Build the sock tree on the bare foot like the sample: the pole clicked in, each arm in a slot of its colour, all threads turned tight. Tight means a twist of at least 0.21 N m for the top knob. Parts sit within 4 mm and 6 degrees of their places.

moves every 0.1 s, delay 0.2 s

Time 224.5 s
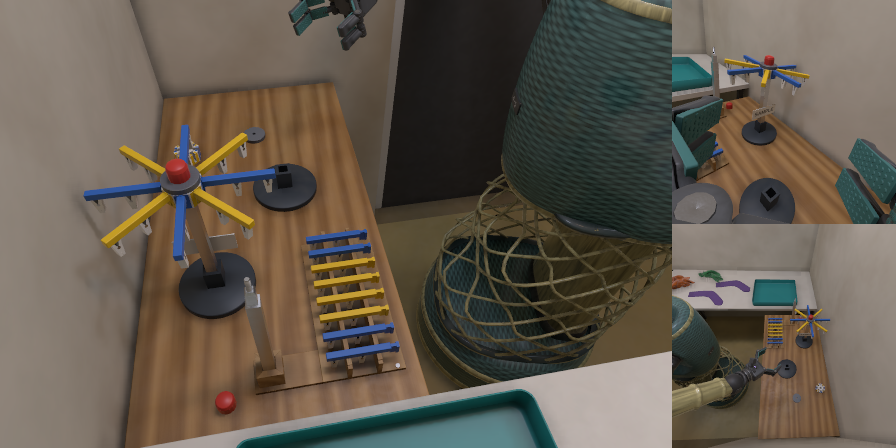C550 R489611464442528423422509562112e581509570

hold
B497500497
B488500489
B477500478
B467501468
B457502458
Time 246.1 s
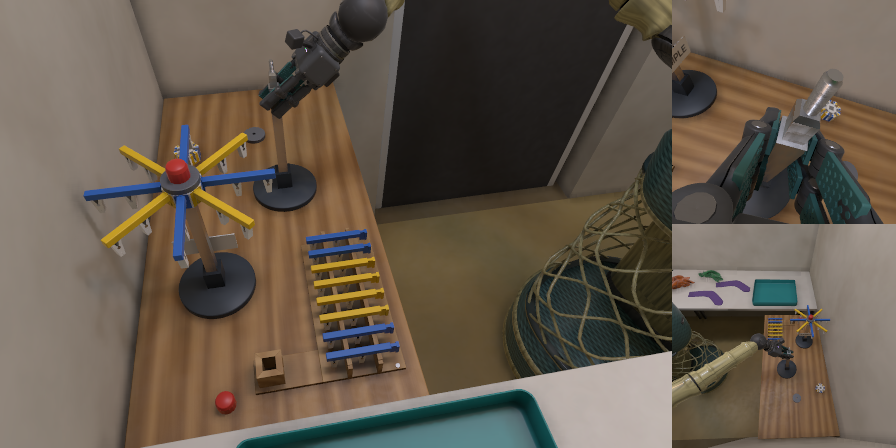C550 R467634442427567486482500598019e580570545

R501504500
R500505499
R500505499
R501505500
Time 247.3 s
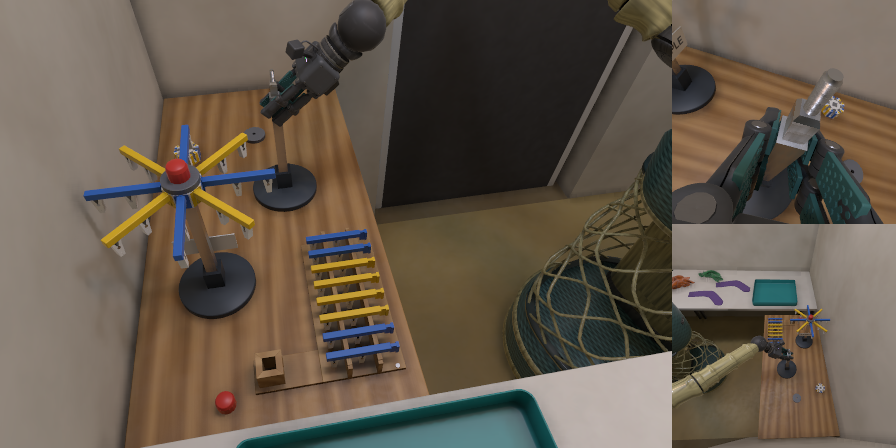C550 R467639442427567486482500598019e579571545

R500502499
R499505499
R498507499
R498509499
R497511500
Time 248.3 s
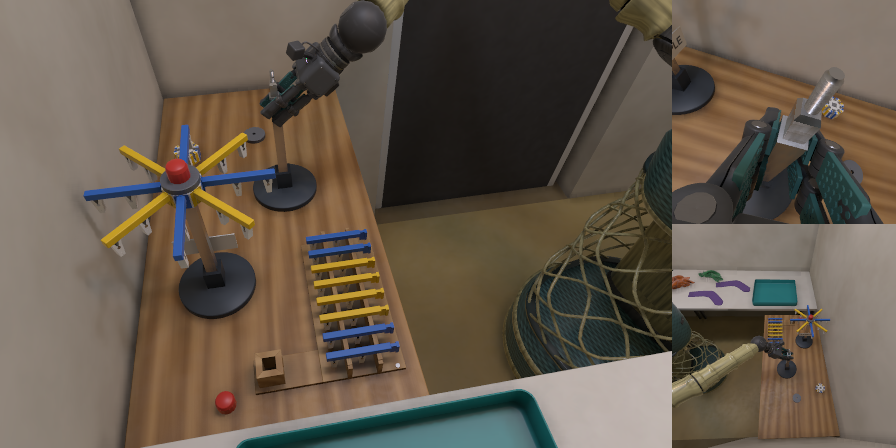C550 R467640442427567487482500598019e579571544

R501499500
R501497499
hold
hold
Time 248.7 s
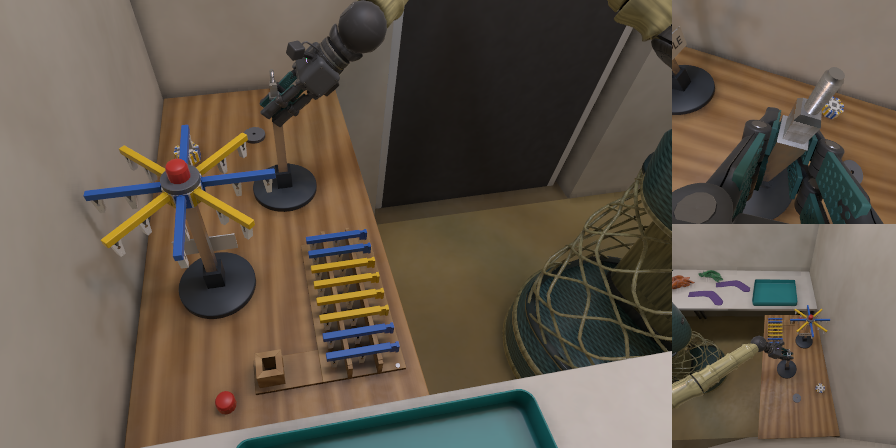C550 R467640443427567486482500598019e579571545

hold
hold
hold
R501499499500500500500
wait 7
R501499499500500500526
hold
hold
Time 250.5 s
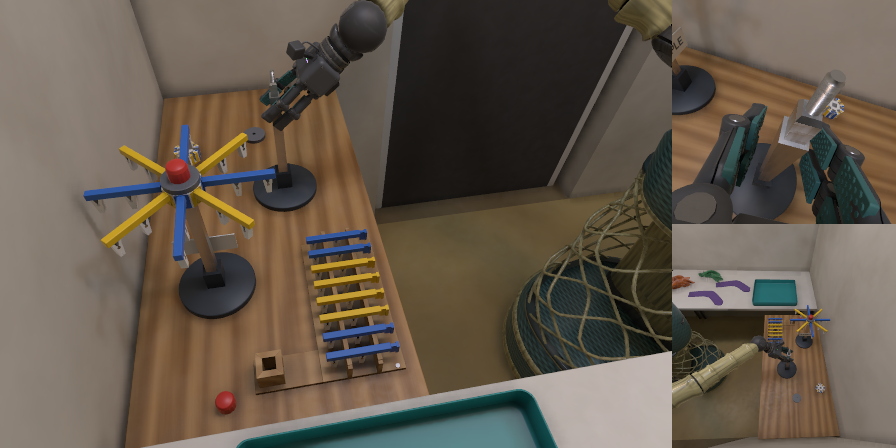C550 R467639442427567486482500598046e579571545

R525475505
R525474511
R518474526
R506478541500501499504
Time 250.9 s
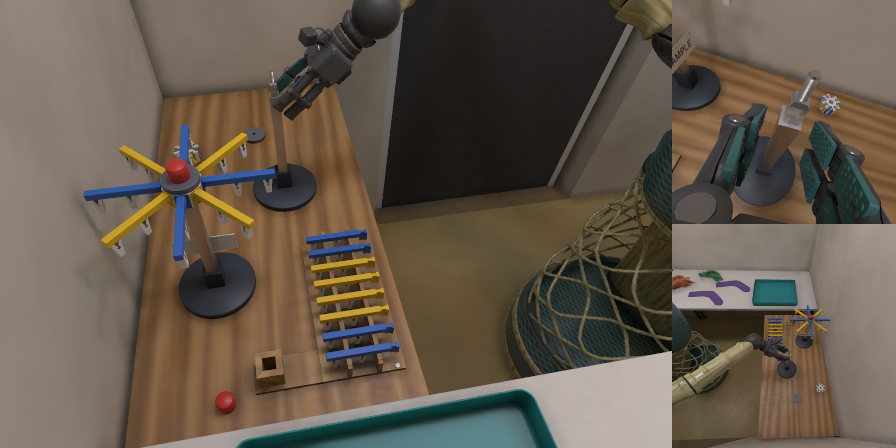C550 R473634444427567486482500598046e584570550

R488490549
R471503547500501499514
R459512540
R454517533500502500517
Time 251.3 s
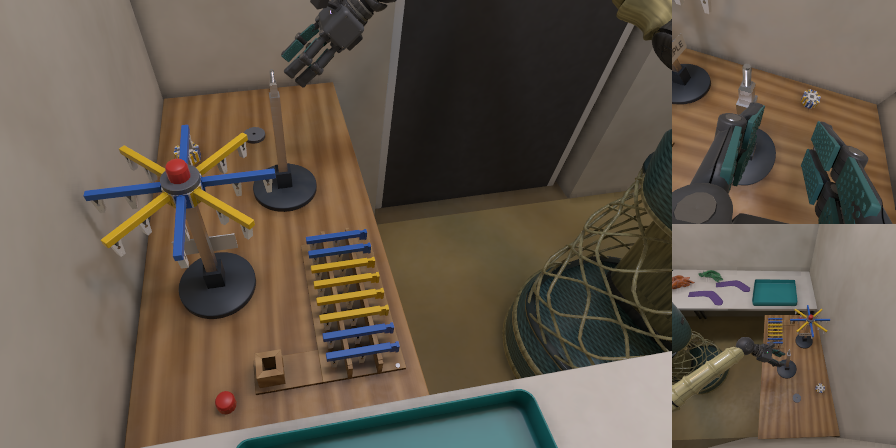C550 R477624460427567487482500598050e593574562

R452522525500502500500
R450525518501502499516
R449528512501502499500
R449529506501502499507
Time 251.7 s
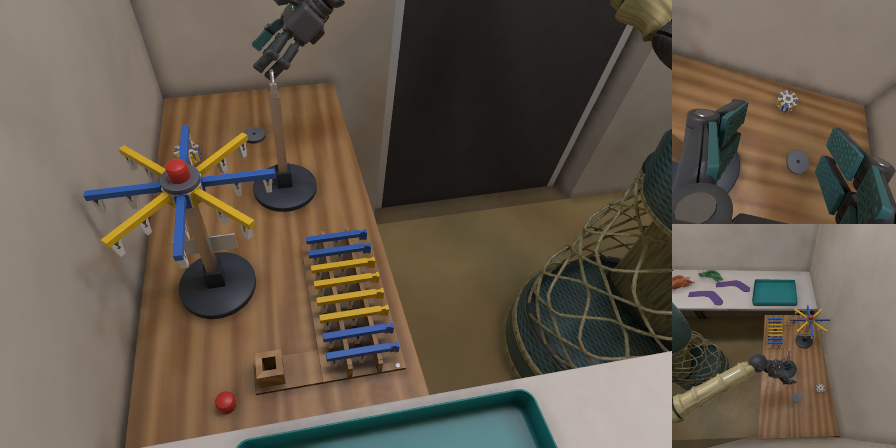C550 R460630474428568488484501599078e590577559

R450531501501502499500
R451532495501502499500
R452535491500501499500
R454536488500501499500
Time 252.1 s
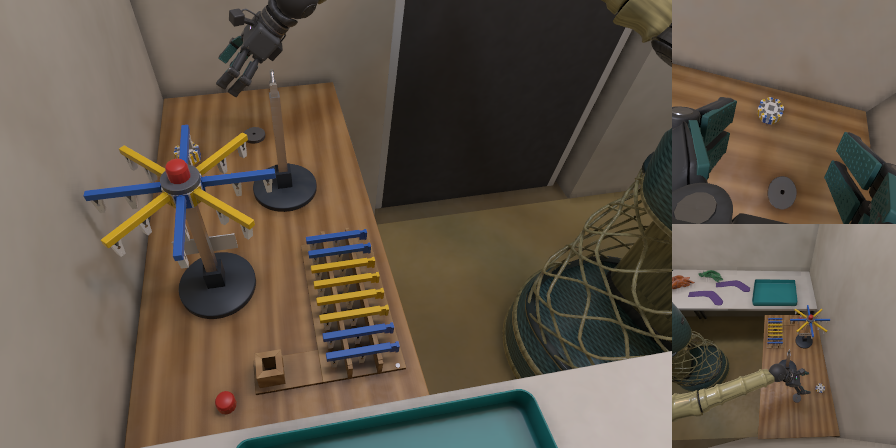C550 R437643479430571490487500599095e576577544

R457539486501502499500
R462540483
R472540485500501500500
R483536489
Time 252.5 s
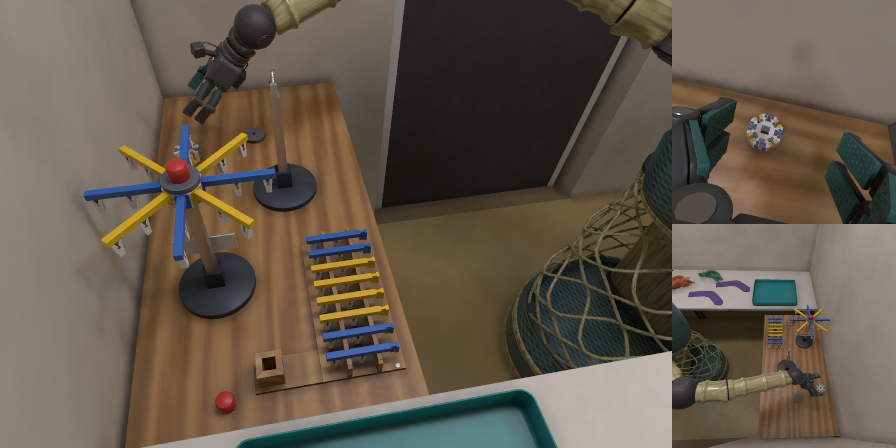C550 R414661475432573492489501599095e561587523

R492526494
R498516496
R501506499
hold
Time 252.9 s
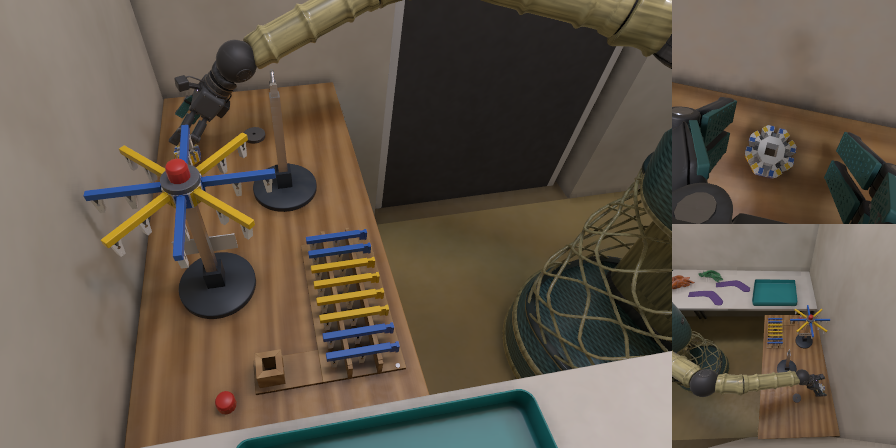C550 R405677470433574493490501599095e554598511

hold
R500501499501500500491
R500505498
R501511497500500500485
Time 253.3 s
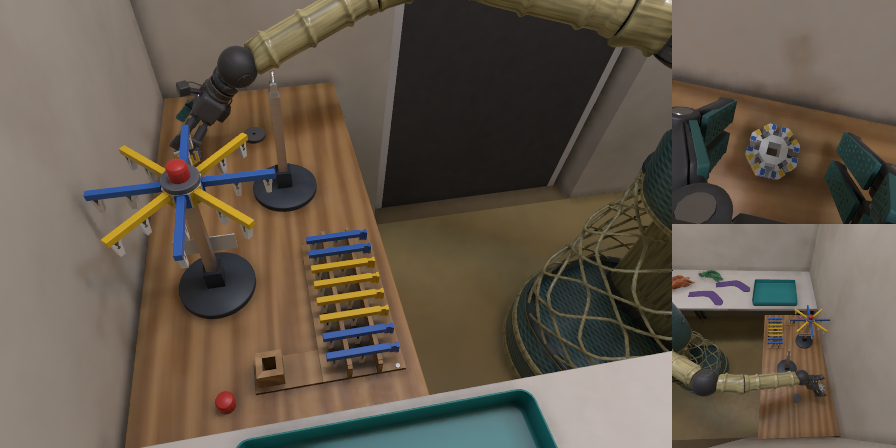C550 R405678470432573493490501599095e554599510

R501517497
R501520497
R501517497501499500500
R501512498
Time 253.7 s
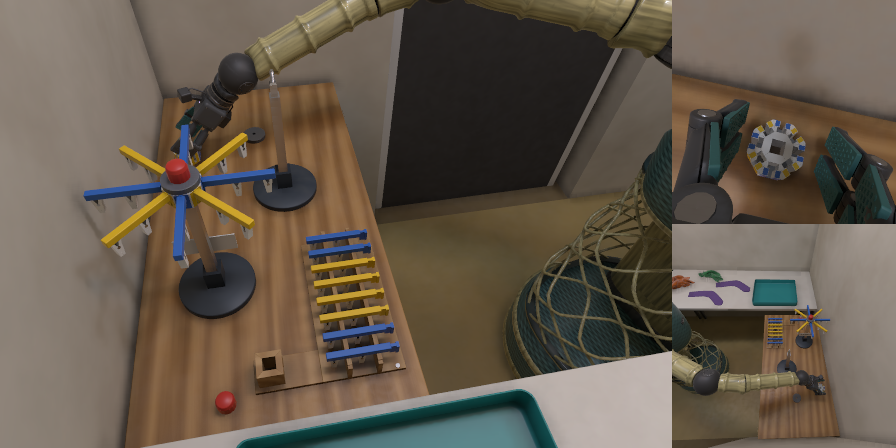C550 R405683469432573493490500599076e553602509

R501506500500500500500
hold
R500499500
R500499499500500500472
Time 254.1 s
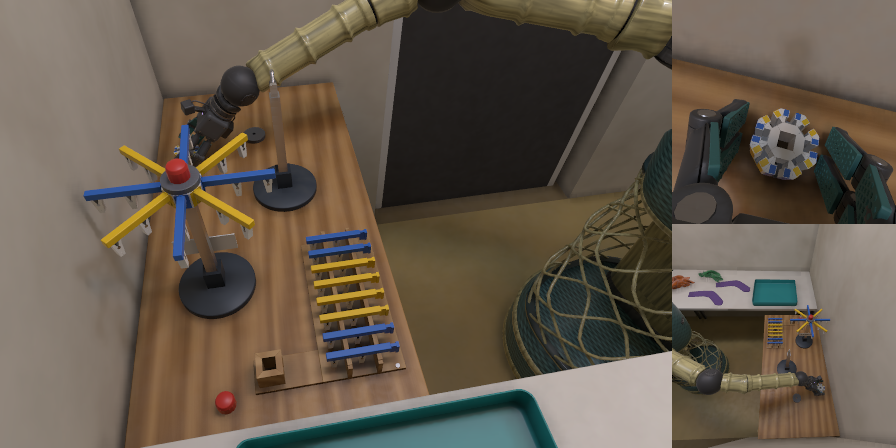C550 R406689469433574493489499599076e552605508

hold
hold
hold
hold
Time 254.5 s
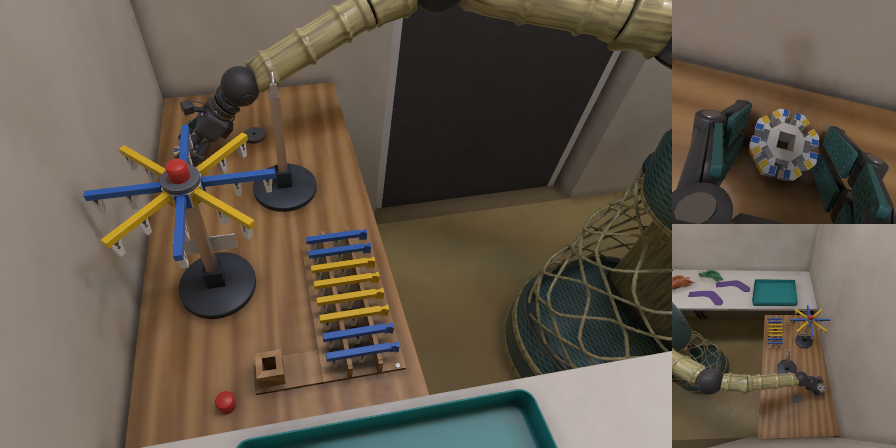C550 R405689469433574493489500599072e552605507

hold
R501487500
R502474500
R508462500
R516457499
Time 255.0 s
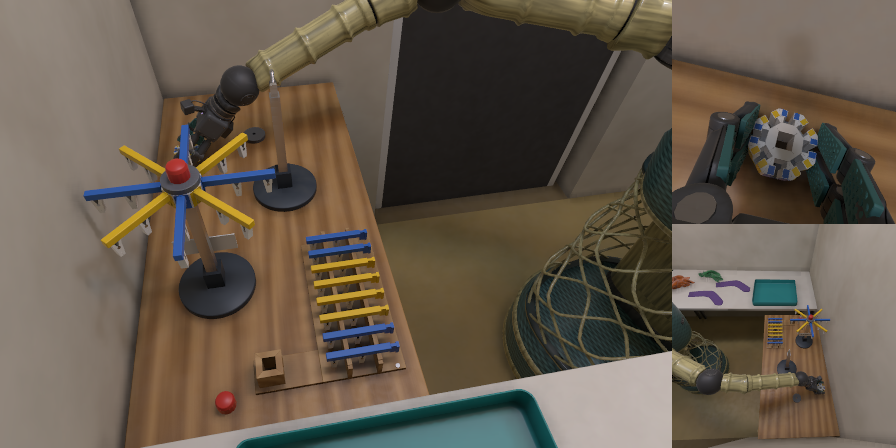C550 R405688469433573493489500599058e552604508

R527455499500499499500
R536457500
R542460500500499500500
R545463499500498499500
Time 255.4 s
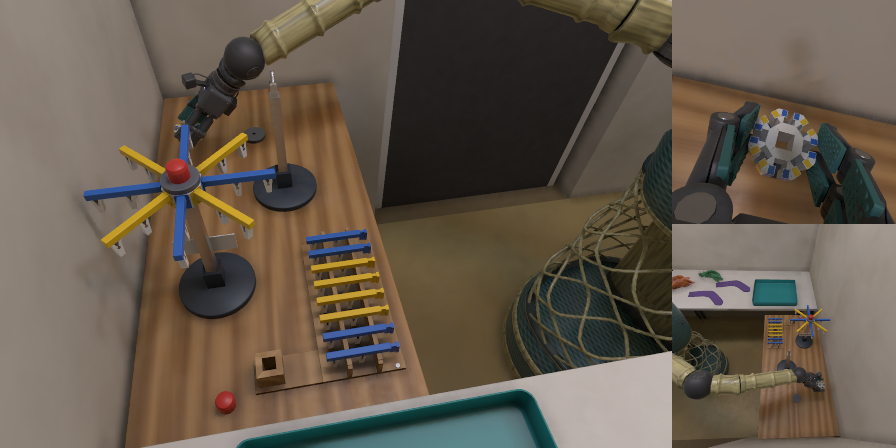C550 R412670469432573493489500599058e557591517

R547465499
R547466499499498499500
R548467498e530489538
R548468497500498499500e529493535
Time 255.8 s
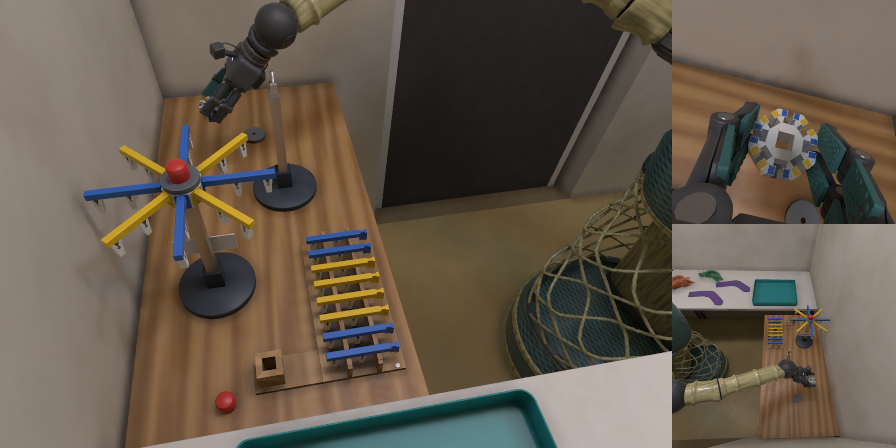C550 R428655469432573492487500599058e569577534

R548468496
R548468494500499499500
R548468493500499499500
R548469491500498499500
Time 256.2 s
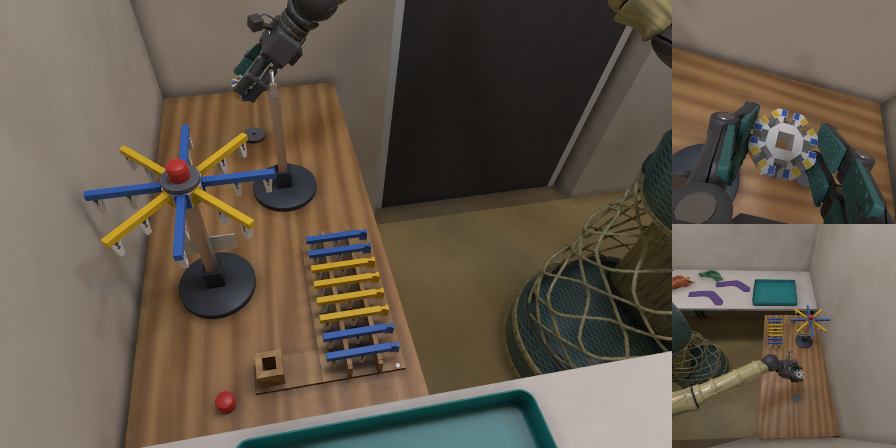C550 R452639469433573490485500599058e583573550

R546468487
R543468484500499500500
R534471480
R525477479500499499500
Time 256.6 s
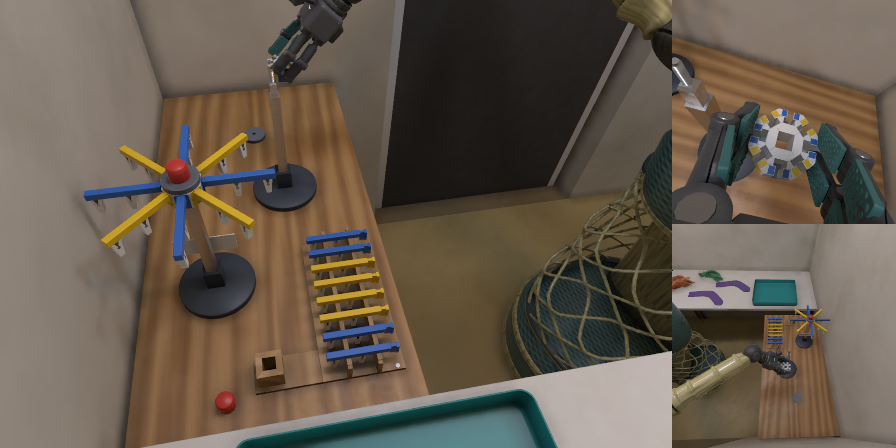C550 R473625465433573488483500599058e593572560

R514485481
R505490486
R502495493
hold
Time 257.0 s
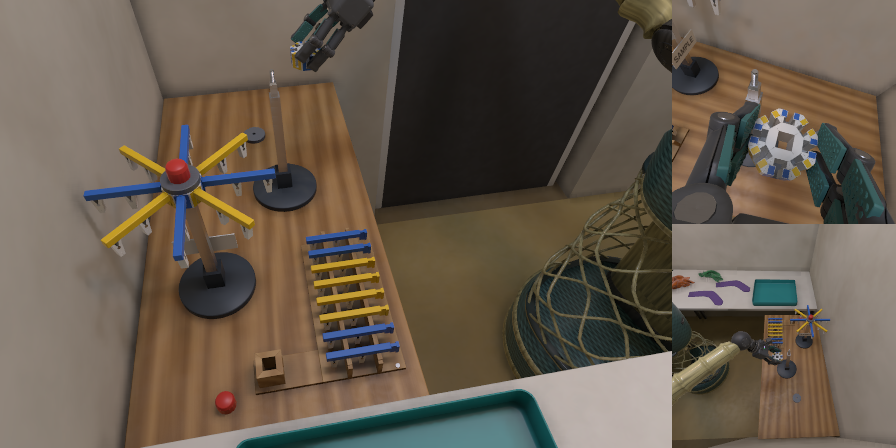C550 R484615457433573488482500598058e596568561

hold
R500500499
hold
hold
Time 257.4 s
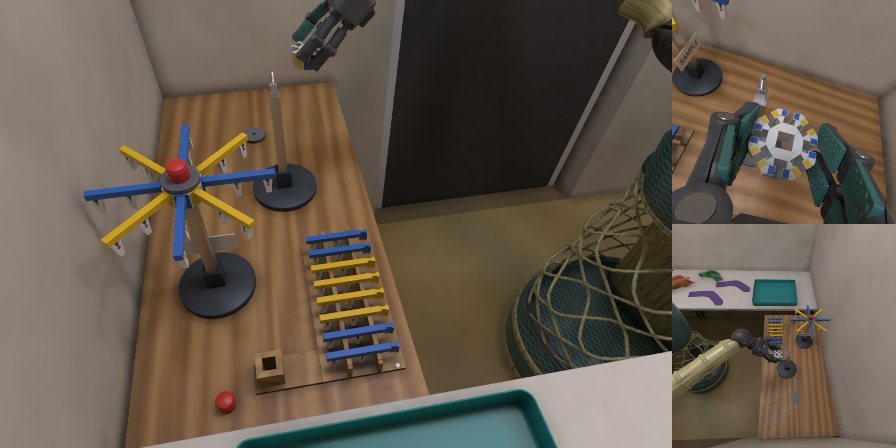C550 R485614456433573487482501598058e596566560

R497495497
R493491494
R488487489
R483485486
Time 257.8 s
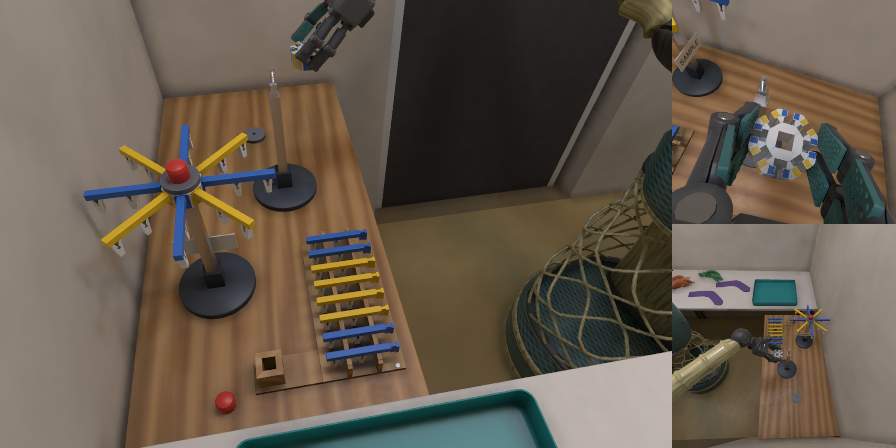C550 R484613455433573487482501598058e595566559

R479487483
R478493482
R479498483
R482502485
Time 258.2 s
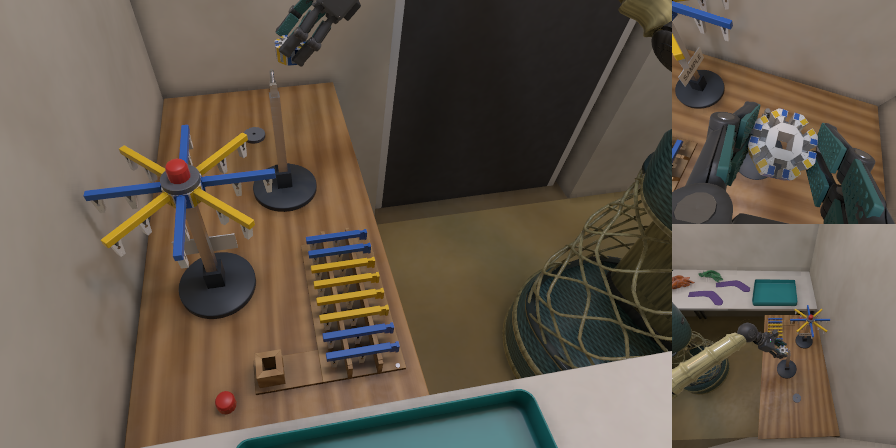C550 R478608451434574487482501598058e590560551

R489507490500500501500
R495511495
R499512499
R501513500
